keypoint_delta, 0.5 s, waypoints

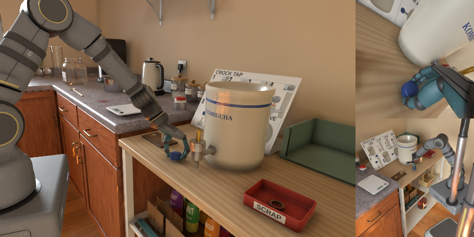R 3 325 676, 0 100 0, 98 0 -20, 30, tips 13 17 104, 20 61 105, 5 59 105. Base. Camera 1203, 1 28 96, 100 -3 0

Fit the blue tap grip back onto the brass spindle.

R506416492514499494487499505t502518496i499490498m500490497 B500500500
